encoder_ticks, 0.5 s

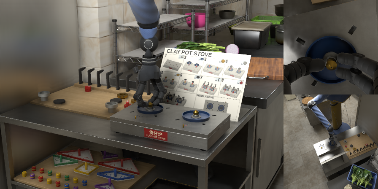R joints 56 95 -90 91 -56 2 130, 408 -869 872, -1 0 -100, 73 -68 -1, 20, tips 0 -22 158, 15 21 160, -15 21 160. Torso joints 866. Base. Camera -1323 -909 1450, 96 4 -29, 4 -100 -2
2680,3127,1022,3088,1415,2067,3531,20,0,-22,158,15,21,160,-15,21,160,866,0,0,2048

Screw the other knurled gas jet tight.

2634,3129,1061,3090,1423,2068,2905,20,0,-22,158,15,21,160,-15,21,159,866,0,0,2048
